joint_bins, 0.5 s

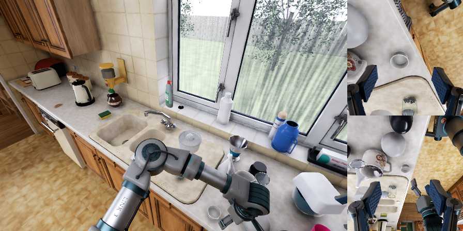R joints 124 66 -101 91 126 -96 125, 454 -345 340, 3 42 -91, -100 8 1, 73. L joints 110 2 -103 97 -79 83 -42, 405 -72 164, 11 12 -99, -73 69 0, 82. Torso joints 425. Base. Camera 77 27 832, 76 31 -58, 37 -93 0

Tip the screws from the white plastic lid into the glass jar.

128 128 128 128 128 128 128 195 128 129 128 129 128 128 128 217 128 128 128 128
